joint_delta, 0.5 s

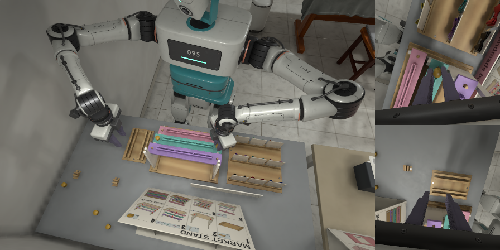R joints 108 41 -104 97 102 -87 -45, 480 -200 1009, 1 0 -100, -99 -16 0, 40. L joints 115 46 -121 129 96 -70 26, 343 184 934, 0 0 -100, 77 64 0, 19. Torso joints 386. Base. Camera 681 184 1730, -43 -18 -88, -34 94 -2

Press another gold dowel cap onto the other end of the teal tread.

L491503493501486506501481 B500500500
